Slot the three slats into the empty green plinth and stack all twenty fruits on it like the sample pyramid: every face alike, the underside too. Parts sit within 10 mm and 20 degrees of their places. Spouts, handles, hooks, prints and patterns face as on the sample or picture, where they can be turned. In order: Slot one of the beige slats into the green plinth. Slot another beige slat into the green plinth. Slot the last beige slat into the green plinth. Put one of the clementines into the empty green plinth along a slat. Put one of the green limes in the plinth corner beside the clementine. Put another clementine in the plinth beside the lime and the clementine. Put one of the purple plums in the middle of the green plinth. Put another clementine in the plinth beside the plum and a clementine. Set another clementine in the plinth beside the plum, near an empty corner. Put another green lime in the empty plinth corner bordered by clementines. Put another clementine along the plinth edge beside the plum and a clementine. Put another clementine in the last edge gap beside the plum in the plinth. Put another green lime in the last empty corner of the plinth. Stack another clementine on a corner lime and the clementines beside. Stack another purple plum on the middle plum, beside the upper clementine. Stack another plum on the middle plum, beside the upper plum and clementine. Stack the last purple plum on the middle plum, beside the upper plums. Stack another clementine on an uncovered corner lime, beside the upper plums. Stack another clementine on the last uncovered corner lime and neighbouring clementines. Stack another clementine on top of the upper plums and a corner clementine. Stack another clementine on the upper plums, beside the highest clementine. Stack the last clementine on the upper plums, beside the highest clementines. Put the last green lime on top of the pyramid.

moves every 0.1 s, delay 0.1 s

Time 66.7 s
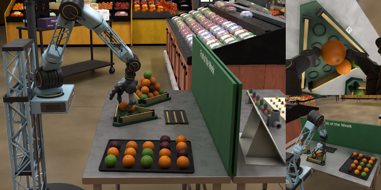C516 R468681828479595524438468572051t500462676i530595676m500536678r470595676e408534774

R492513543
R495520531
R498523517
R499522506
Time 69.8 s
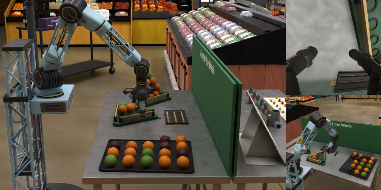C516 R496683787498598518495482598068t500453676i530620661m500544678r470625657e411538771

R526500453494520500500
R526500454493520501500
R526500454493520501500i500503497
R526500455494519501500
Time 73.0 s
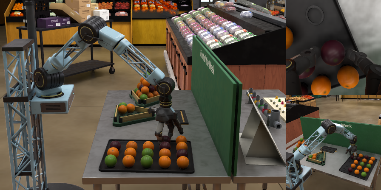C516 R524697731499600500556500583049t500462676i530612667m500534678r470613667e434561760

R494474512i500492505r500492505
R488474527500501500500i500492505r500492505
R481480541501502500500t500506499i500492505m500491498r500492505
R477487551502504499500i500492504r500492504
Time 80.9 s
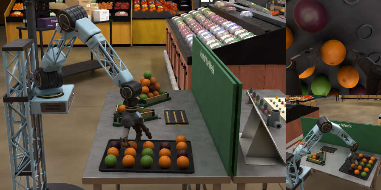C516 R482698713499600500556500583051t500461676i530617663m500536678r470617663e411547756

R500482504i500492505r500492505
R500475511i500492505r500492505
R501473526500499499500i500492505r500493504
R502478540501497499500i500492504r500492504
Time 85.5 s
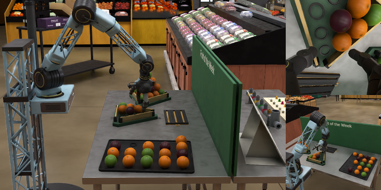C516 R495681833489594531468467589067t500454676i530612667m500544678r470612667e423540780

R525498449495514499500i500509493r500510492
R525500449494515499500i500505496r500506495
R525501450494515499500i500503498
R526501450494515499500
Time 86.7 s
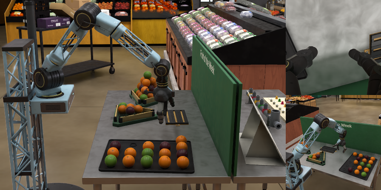C516 R526682768502599511531489595067t500454676i530625657m500544678r470625657e430548773

R526502450494515502500
R526501450494515502500
R525502451495513502500
R524502455495511501500
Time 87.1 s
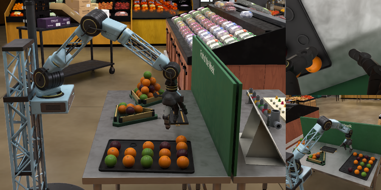C516 R536683747500600503550497587067t500454676i530625657m500544678r470625657e438557771

R521502461497507501500
R518503466498504500500
R514503472
R510504479
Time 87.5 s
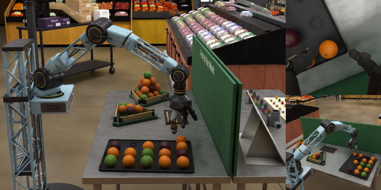C516 R543684732499600501556500583067t500454676i530625657m500544678r470625657e444566767

R506505489499500500500
R503506496
hold
hold
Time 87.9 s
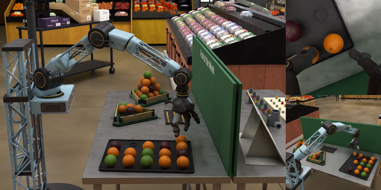C516 R545686729499600500556500583067t500454676i530625657m500544678r470625657e446569765

hold
R500513500t500502500m500498500
R500526500t500505500m500495500
R499532500
R500524500t500505500m500495500
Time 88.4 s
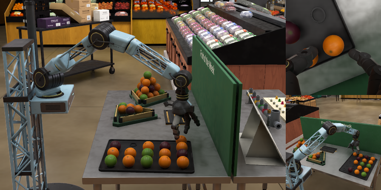C516 R545693729499600500556500583062t500456676i530625657m500541678r470625657e448572764

R499515500t500505500m500495500
R500509500t500505500m500495500
Rt500505500m500495500
Rt500501500m500499500
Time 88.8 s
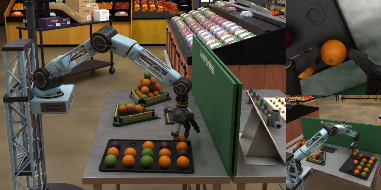C516 R545698729499600500556500583054t500460676i530625657m500537678r470625657e449574764

Rt500503499i500499501m500494499r500498502
Rt500506498i500494505m500490497r500493506
Ri500491507m500490498
Rt500506499i500492507m500490498r500492506
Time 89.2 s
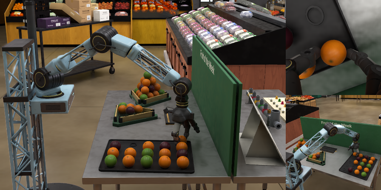C516 R545698729499600500556500583051t500462676i530622660m500536678r470621660e449574764

R500496500i500492506r500492506
R499490501i500492506r500492506
R497480504i500492506r500492505
R494473511i500492505r500492505
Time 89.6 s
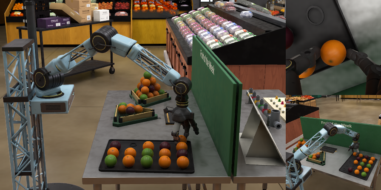C516 R545696730499600500556500583051t500462676i530612668m500536678r470612667e448572765

R486474525r500492505
R479479539501501500500i500498501r500492505
R473487548502503499500i500496502r500493504
R471492551503504499500
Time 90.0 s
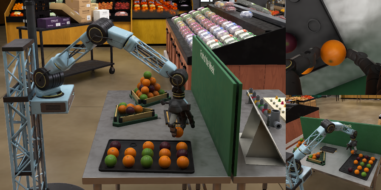C516 R539687741500600500557500582051t500461676i530605672m500536678r470602673e441559771

R469496552503505499500
R470497552503505498500i500496502r500498501
R470497552503505498500
R470498552503505499500i500496502e479476517
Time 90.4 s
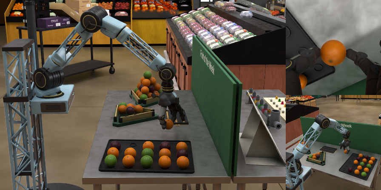C516 R527685762503600504562495578051t500461676i530601674m500536678r470599675e432546780

R470498552503505499500e479477517
R469498552503505498500e480478519
R469497552503505498500e480479522
R470498553503504498500e481481522
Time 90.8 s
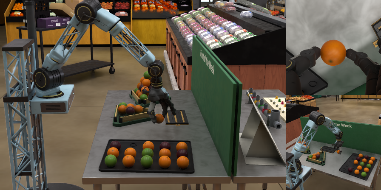C516 R517685781506600506567491574051t500461676i530598675m500536678r470598675e426539786

R470498552504504498500i500498500r500499500e481482522
R470498551503505498500e481483523
R470498551503505499500i500498501r500499500e481484523
R470498552503504499500r500498501
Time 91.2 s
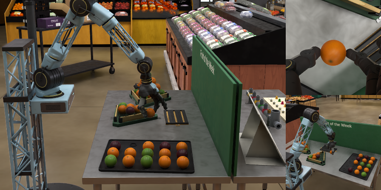C516 R505684802510599509571486569051t500461676i530596676m500536678r470597676e418531796

R471500550502503499500
R473502547502502499500
R477508540
R482512531
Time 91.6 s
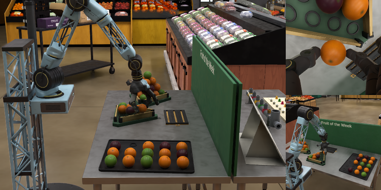C516 R492684825513599511574483565051t500461676i530595676m500536678r470595677e412526808

R489518518
R496520508
R499517501
R500511499500500500500
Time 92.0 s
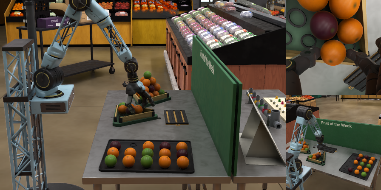C516 R489691831513599512574483565051t500461676i530595676m500536678r470595677e415527809

hold
R500501500
hold
hold
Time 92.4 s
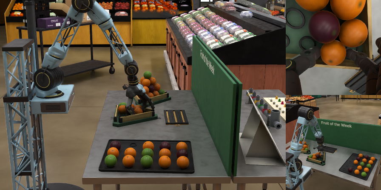C516 R489694831513599512574483565051t500461676i530595677m500536678r470595677e418529809

R500499500t500503499m500495499
R500498500t500501500m500499500
Rt500499500m500501500
R500498500t500499500
R499495500t500499500m500501500
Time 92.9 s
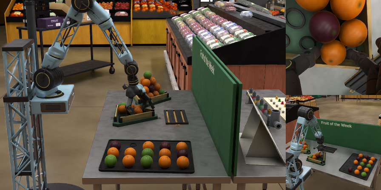C516 R489693831512599512574483565054t500460676i530595677m500538678r470595677e417528809

R499490498t500499500m500501500
R499483493t500495500i500502499m500505500r500502499
R500480486t500493500i500515491m500507500r500515491
R501481472t500494500i500520488r500522487
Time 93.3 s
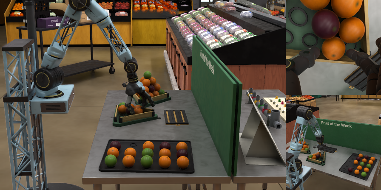C516 R488687829513599511574483565061t500457676i530598675m500541678r470598675e412526808

R503486459i500520487r500523485
R505492447i500514490m500501500r500516489
R506496443500499500500i500511492r500509493
R507498442r500505496
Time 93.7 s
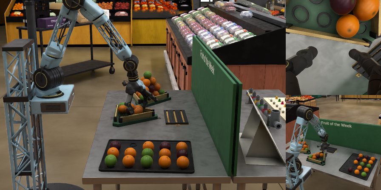C516 R490683810513598512574483565067t500454676i530620661m500544678r470622659e407525800

R506500442500499500500i500504496r500502498
R506500441500499500500r500501499
R506500441500499500500i500502498r500501499
R506500442500499499500i500503497r500503497
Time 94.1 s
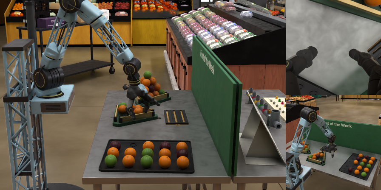C516 R492683786513598513573482566068t500453676i530620661m500544678r470623659e407528788

R507500442500499499500i500503497
R506500442500499499500i500505496
R506500442500499500500i500503497
R506501443500499500500
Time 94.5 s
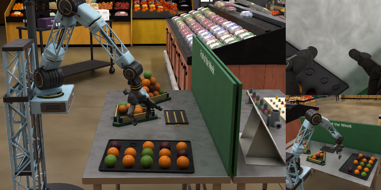C516 R494683763513598514571481568068t500453676i530621660m500544678r470623659e407533777

R507500443i500505496
R507500442499499499500i500505496
R506500442500498499500
R506500443
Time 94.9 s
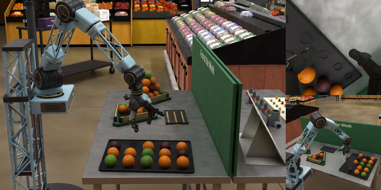C516 R496683739514598514570480569068t500453676i530624658m500544678r470623659e407539765

R506500443
R507500443499499499500
R506500443
R506500444500499500500
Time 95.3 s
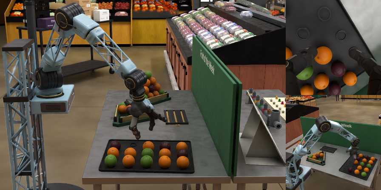C516 R498683716514598515568479570068t500453676i530625657m500544678r470622659e408547753

R506500448
R505501454
R504502461499500499500
R503502470
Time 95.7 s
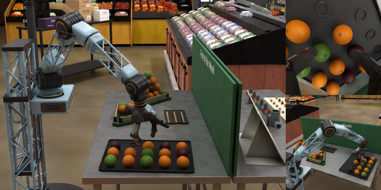C516 R500684699513598516568479570068t500453676i530625657m500544678r470622659e409554746

R503503477
R502505486
R501506494
R500504499
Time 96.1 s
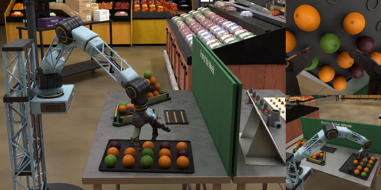C516 R501686690514598515568479570068t500453676i530625657m500544678r470622659e411560741

hold
hold
R500510501t500502500m500498500r500502498
R499520501t500505500m500495500
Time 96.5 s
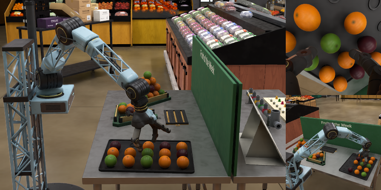C516 R501687690514598515568479570067t500454676i530625657m500544678r470622659e411561741

R499524501
R500518499t500505500m500495500
R500511500t500505500m500495500
R500506500t500505500m500495500
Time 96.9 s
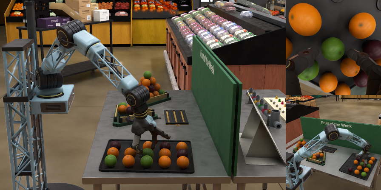C516 R501695690514598515568479570056t500459676i530625657m500538678r470621660e413564738

Rt500505500m500495500
Rt500505500m500495500
R500500500t500505500m500500499
Rt500502499m500497499
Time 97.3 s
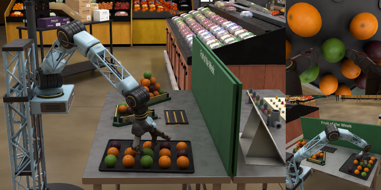C516 R501695690514598515568479570050t500463676i530625657m500536678r470621660e413564738

Rt500504499i500497502m500492498r500501499
Rt500506498i500493506m500487497r500497503
Rt500507498i500493506m500487497r500493506
R500499500i500492506r500492506
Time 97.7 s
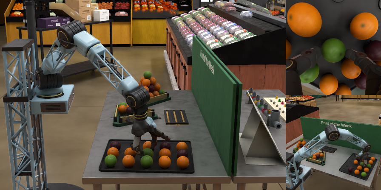C516 R501695691514598515568479570048t500464676i530620661m500534678r470618663e413564738

R500495500i500492506r500492506
R500489501i500492506r500493505
R500479502i500492505r500493504
R500471507i500492505r500495503
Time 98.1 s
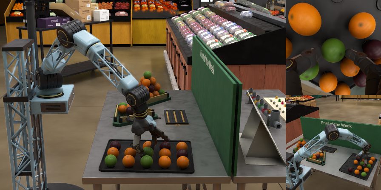C516 R501691691514598515568479570047t500464676i530610668m500534678r470609670e412562740

R500466520500499500500i500492505r500496503
R499467535500497501500i500492505r500494503
R499475549499495501500i500492504r500496502
R500485556499493502500i500496502r500500499
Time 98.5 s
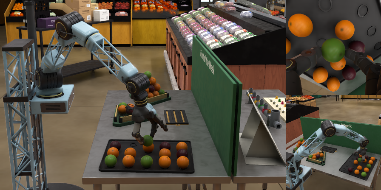C516 R501680700514598515566480572047t500464676i530602673m500534678r470603673e410555746

R500494560499490502500i500497501r500498501e498479525
R500498560498489502500i500497501r500496502e499482523
R499500560498489502500
R500500560498489502500
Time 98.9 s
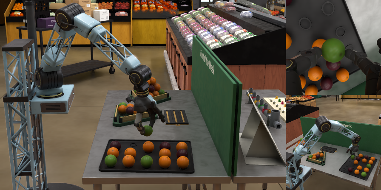C516 R501678727509599513555484582047t500464676i530596676m500534678r470599675e409543759

R500500560498489502500i500499501r500497501
R499500560498489502500
R499500561498489502500
R499501561498489502500i500499500m500489498r500498501
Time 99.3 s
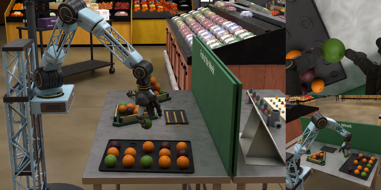C516 R501678751505599511542488590047t500464676i530595677m500534678r470596676e410538770

R500500560498489501500
R500500560498489501500
R499500560497488501500
R499501560497488501500
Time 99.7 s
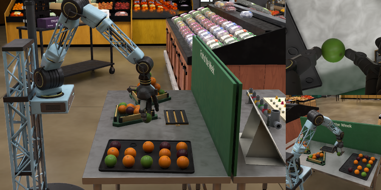C516 R501678775502600507528493596047t500464676i530594676m500534678r470595676e413534781

R500500561498489501500
R499500560498489501500
R499500560498489501500
R499500560497489500500
